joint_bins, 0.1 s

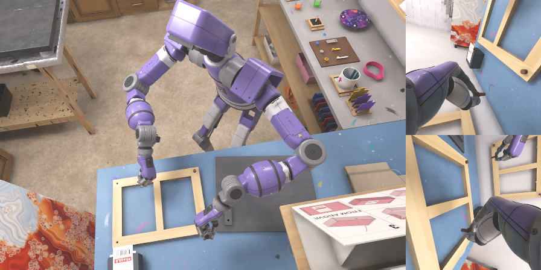R joints 80 23 -68 97 31 -54 -21, 592 42 110, 66 -13 -74, 19 98 0, 2, tips 15 34 124, 16 57 126, 6 45 62, -10 43 56. L joints 70 78 -52 110 44 -45 -9, 557 402 165, 42 52 -75, -77 64 1, 2, tips 16 -35 124, 17 -58 126, 6 -46 63, -10 -43 56. Torso joints 445. Base. Camera 671 550 1230, -33 -37 -87, -70 71 -4

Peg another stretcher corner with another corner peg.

128 128 128 128 128 128 128 0 128 128 128 128 128 128 128 128 128 128 128 128 127 128 128 129 126 129 130 0 128 128 128 128 128 128 128 128 128 128 128 128 128 144 119 121
